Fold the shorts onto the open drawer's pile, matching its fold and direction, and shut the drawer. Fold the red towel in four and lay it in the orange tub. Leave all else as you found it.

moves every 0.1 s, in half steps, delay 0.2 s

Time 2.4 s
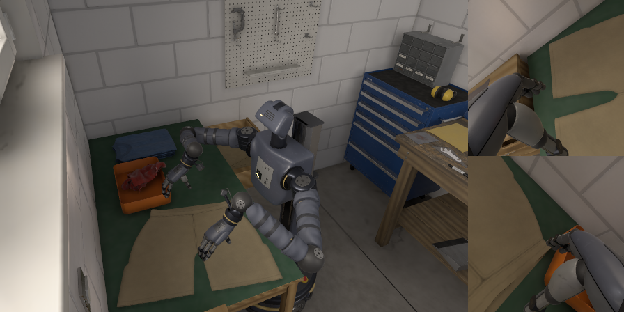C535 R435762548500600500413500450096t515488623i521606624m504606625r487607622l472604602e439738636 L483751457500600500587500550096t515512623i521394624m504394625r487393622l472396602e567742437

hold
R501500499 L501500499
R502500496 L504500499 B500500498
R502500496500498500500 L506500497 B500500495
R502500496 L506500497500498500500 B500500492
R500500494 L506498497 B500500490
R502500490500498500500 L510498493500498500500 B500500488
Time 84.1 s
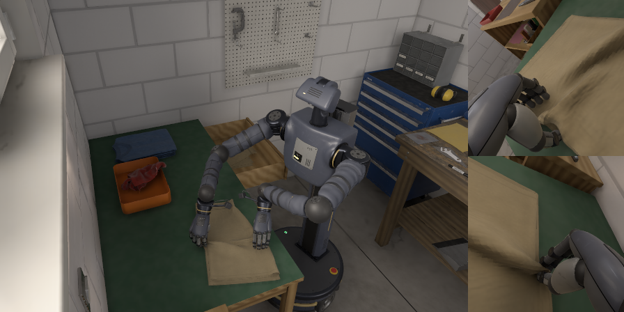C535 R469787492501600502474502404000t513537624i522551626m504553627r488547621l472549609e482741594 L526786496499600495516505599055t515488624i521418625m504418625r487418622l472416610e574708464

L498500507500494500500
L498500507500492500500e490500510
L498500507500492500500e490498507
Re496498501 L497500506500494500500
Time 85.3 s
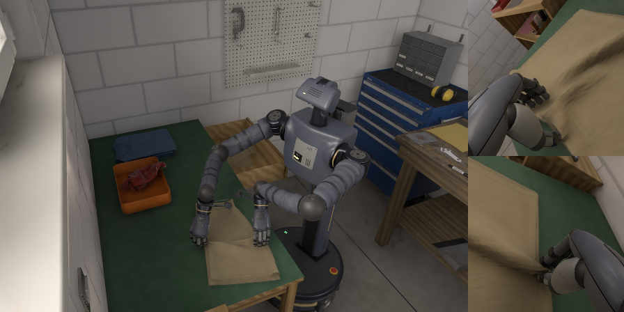C535 R469787492501600502473502404000t513537624i522551626m504553628r488547621l472549609e482740594 L525786499500600495504505600055t515488624i521418625m504418625r487418622l472416610e570710467

L499510501
L500510500
hold
hold
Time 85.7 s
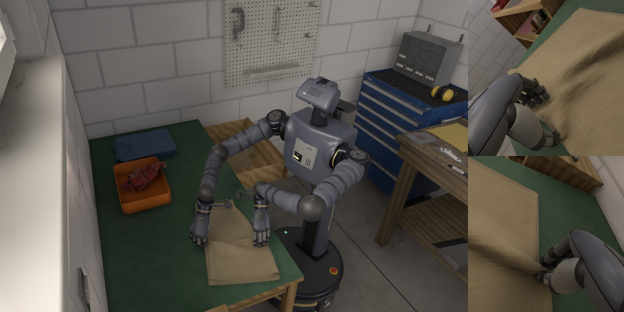C535 R469787492501600502473502404000t513537624i522551626m504553628r488547621l472549609e482740594 L525787499499600495504505600055t515488624i521418625m503418625r487418622l472416610e570711468

L499504499499500499500t500495500i500505500m501505500r500505500l500503500
L499506496
L500506494497500500500i500505500m500505500r500505500
L500506492t501499500i500505500m500505500r500505500l500503499
L500506492497500500500i500505500m500505500r500505500
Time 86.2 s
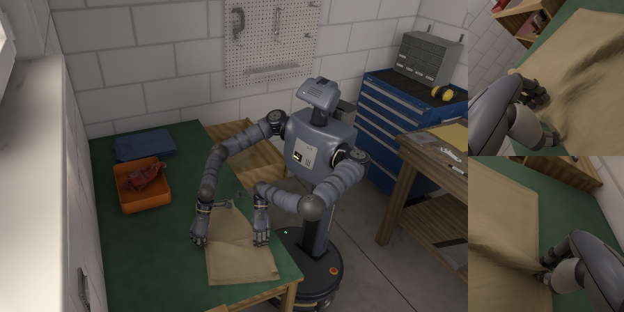C535 R469787492501600501473502404000t513537624i522551626m504553628r488547621l472549609e482740594 L525787499500600494504506600053t514489624i521421625m504421625r487422622l472419610e569711468

L502506490t501499500i500505500m500505500r500506500l500504500
L500506492496500498500t501498500i500505500m500505500r500506500l500506500
L500506492494500500500i500505500m500505500r500506500l500506500
L500506492494500500500t501497500i500506500m500505500r500506500l500505500
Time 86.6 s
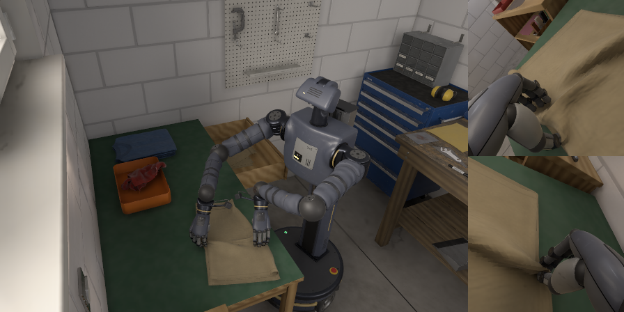C535 R469787492501600501473502404000t513537624i522551626m504553628r488547621l472549609e482740594 L525787498499600493504507600052t515493624i521427626m504426625r487428622l472422609e570711467

L500506492494500500500i500506500m500505500r500506500l500505500
L500508492494500500500t501496501i500506500m500506500r500506500l500505500
L500508489493500498500i500506500m500506500r500506500l500505500
L500508489492500500500t501496501i500506500m500506500r500506500l500505500
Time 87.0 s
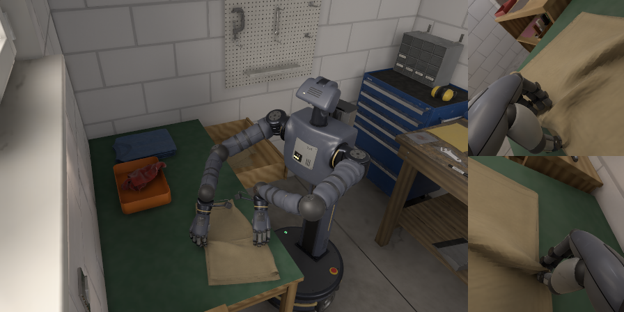C535 R469787492501600501473502404000t513537624i522551626m504553628r488547621l472549609e482740594 L525787497499600491504509599049t514497624i521433626m504432626r487436622l472430609e570710468

L502510490489500500500t501496501i500506500m500506500r500506500l500505500
L500510492489500500500t501497501i500506500m500506500r500506500l500505500
L502512490487500498500t501498501i500506500m500506500r500506500l500505500
L502512490486498500500t501498500i500506499m500506499r500506500l500505500
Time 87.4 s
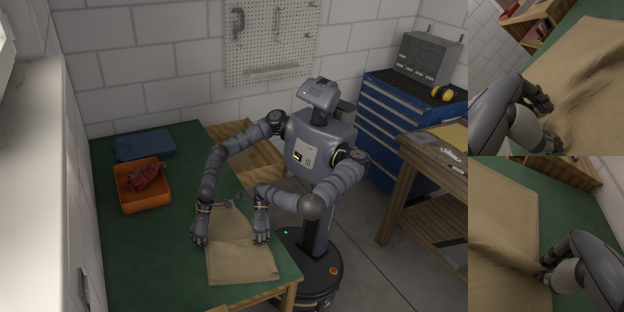C535 R469787492501600501473502404000t513537624i522551626m504553628r488547621l472549609e482740594 L525786496499599487504513599047t514502624i521440626m504439626r487443622l472436609e569710468

L502514490484498498500t501498500i500507499m500506499r500506500l500505500
L502516490487500498500t501498501i500506500m500506500r500506499l500505500
L502518487l500505500
Li500505499m500505500l500505500
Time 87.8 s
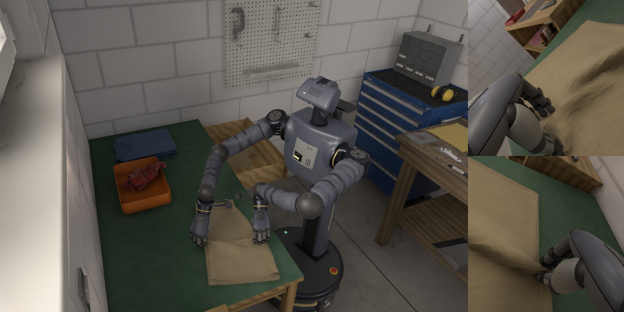C535 R469787492501600501473501404000t513537624i522551626m504553628r488547621l472549609e482740594 L525786495499598481504519598043t513506624i521448625m504446625r487450622l472442609e568710470

Lt502496501i500502499m500501499l501507500
Lt502482503i499506498m500503498
Lt501493501i500501500m500503500
Lt501492501
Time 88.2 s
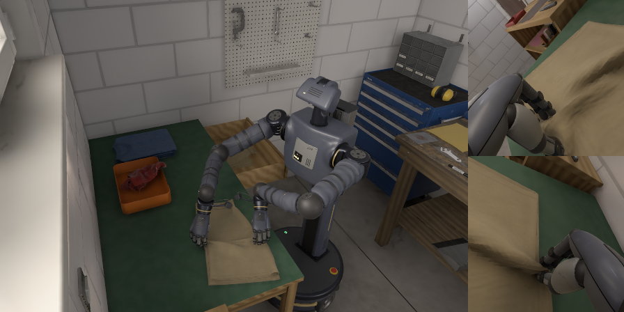C535 R469787492501600501473502404000t513537624i522551626m504553628r488547621l472549609e482740594 L525786494499598481504519598042t514509623i521453625m504451625r487453621l472449609e568710469

hold
hold
hold
Lt501488502i500504498m500503498
Lt502475503i499510495m501506497
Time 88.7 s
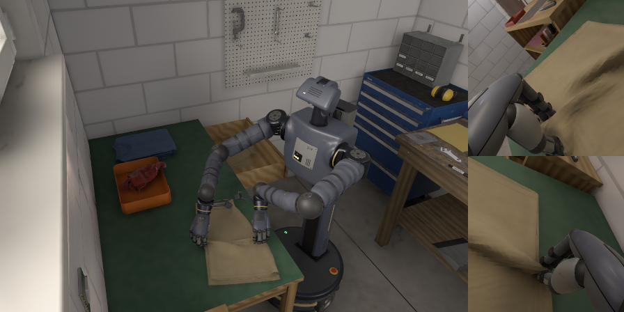C535 R469787492501600501473501404000t513537624i522551626m504553628r488547621l472549609e482740594 L525786494499598481504519598038t514507624i521454624m504454625r487453621l473451609e568710469

Lt503461501i498515492m501508495
Li498509495
Li500503498m500503498
hold
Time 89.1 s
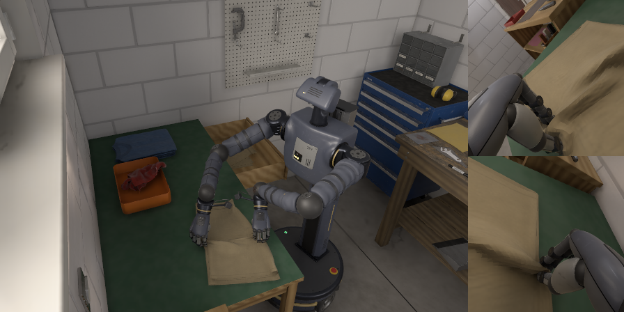C535 R469787492501600501473501404000t513537624i522551626m504553628r488547621l472549609e482740594 L525786495499598482504518598023t514502625i519467618m505460621r487453621l473451609e568710470

hold
hold
hold
hold
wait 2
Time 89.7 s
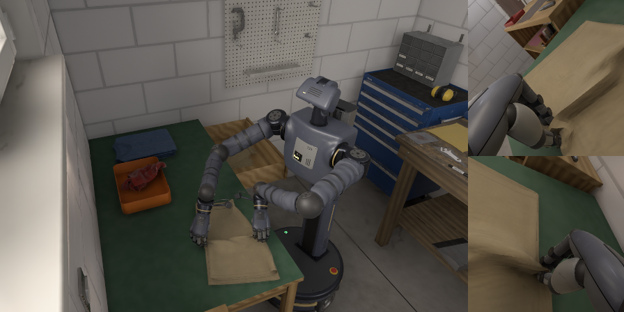C535 R469787492501600501473501404000t513537624i522551626m504553628r488547621l472549609e482740594 L525786495499598481504519598016t514496626i519468617m505462620r487453621l473451609e567710470

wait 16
L502512496496498498500i500498501m500498501r500498501l499499500
L503506509500498500500t502477499i502485507m499488504r500491501l499494501
L504500516506500500500t500491498i502471508m498476505r499482501l498481501
L508494517507500499500t500500498i502465507m499469504r500473501l500474500
